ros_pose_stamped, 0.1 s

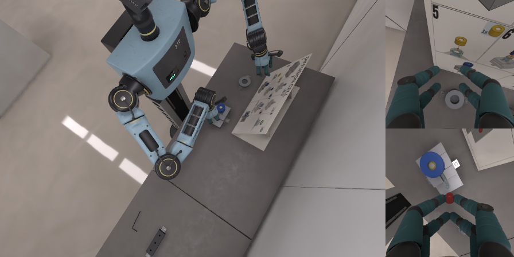R 273 -44 132, 0 0 -100, 87 -50 0, 11, tips 19 -14 131, 19 13 131, -19 6 128, -19 -6 129. L 389 322 125, 32 8 -94, 26 -97 0, 36, tips 19 26 131, 19 -26 131, -19 -25 131, -19 26 131. Base. Camera 516 -283 995, -32 15 -94, 83 53 -19
right_pose: {position: {x: 0.2727, y: -0.0436, z: 0.1318}, orientation: {x: 0.866, y: 0.499, z: -0.001, w: 0.002}}
right_gripper: {position: 0.0105}
right_thumb: {thumb_x: 0.0186, thumb_y: -0.0135, thumb_z: 0.1306}
right_index: {index_x: 0.0186, index_y: 0.0132, index_z: 0.1309}
right_middle: {middle_x: -0.0186, middle_y: 0.0060, middle_z: 0.1285}
right_ring: {ring_x: -0.0186, ring_y: -0.0061, ring_z: 0.1287}
left_pose: {position: {x: 0.3895, y: 0.3217, z: 0.1247}, orientation: {x: -0.977, y: -0.129, z: -0.168, w: 0.020}}
left_gripper: {position: 0.0357}
left_thumb: {thumb_x: 0.0191, thumb_y: 0.0260, thumb_z: 0.1313}
left_index: {index_x: 0.0186, index_y: -0.0259, index_z: 0.1313}
left_middle: {middle_x: -0.0186, middle_y: -0.0253, middle_z: 0.1313}
left_ring: {ring_x: -0.0186, ring_y: 0.0260, ring_z: 0.1314}
base: {forward: 0.0000, left: 0.0000, turn_left: 0.000}

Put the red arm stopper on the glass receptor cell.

right_pose: {position: {x: 0.2691, y: -0.0405, z: 0.1315}, orientation: {x: 0.863, y: 0.506, z: -0.003, w: -0.001}}
right_gripper: {position: 0.0000}
right_thumb: {thumb_x: 0.0187, thumb_y: -0.0058, thumb_z: 0.1278}
right_index: {index_x: 0.0186, index_y: 0.0003, index_z: 0.1259}
right_middle: {middle_x: -0.0186, middle_y: -0.0007, middle_z: 0.1255}
right_ring: {ring_x: -0.0186, ring_y: 0.0007, ring_z: 0.1257}
left_pose: {position: {x: 0.3896, y: 0.3214, z: 0.1247}, orientation: {x: -0.977, y: -0.129, z: -0.168, w: 0.020}}
left_thumb: {thumb_x: 0.0191, thumb_y: 0.0265, thumb_z: 0.1308}
left_index: {index_x: 0.0186, index_y: -0.0258, index_z: 0.1314}
left_middle: {middle_x: -0.0186, middle_y: -0.0252, middle_z: 0.1314}
left_ring: {ring_x: -0.0186, ring_y: 0.0259, ring_z: 0.1315}
base: {forward: 0.0001, left: 0.0001, turn_left: 0.000}
